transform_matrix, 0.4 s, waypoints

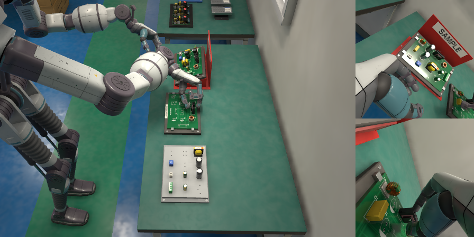R 705 78 60, 13 -70 -70, 99 2 16, 14, tips 21 34 153, 23 82 155, 9 55 90. L 492 427 101, 27 -87 -41, -78 -45 44, 30, tips 21 -33 153, 30 -83 154, 6 -83 154. Base. Camera 669 -1013 1122, -2 69 -73, 100 4 1
right matrix: 0.099 0.987 0.126 0.705 0.709 0.019 -0.705 0.078 -0.698 0.159 -0.698 0.060; gripper: 0.014; thumb: 0.021 0.034 0.153; index: 0.023 0.082 0.155; middle: 0.009 0.055 0.090
left matrix: 0.570 -0.777 0.267 0.492 -0.200 -0.447 -0.872 0.427 0.797 0.443 -0.410 0.101; gripper: 0.030; thumb: 0.021 -0.033 0.153; index: 0.030 -0.083 0.154; middle: 0.006 -0.083 0.154
base: 0.000 0.000 0.000

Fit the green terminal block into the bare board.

right matrix: 0.093 0.989 0.117 0.697 0.706 0.017 -0.708 0.037 -0.702 0.148 -0.697 0.080; gripper: 0.015; thumb: 0.022 0.034 0.153; middle: 0.009 0.054 0.092
left matrix: 0.568 -0.776 0.276 0.493 -0.198 -0.454 -0.869 0.426 0.799 0.438 -0.411 0.100; index: 0.030 -0.082 0.154; middle: 0.006 -0.084 0.154
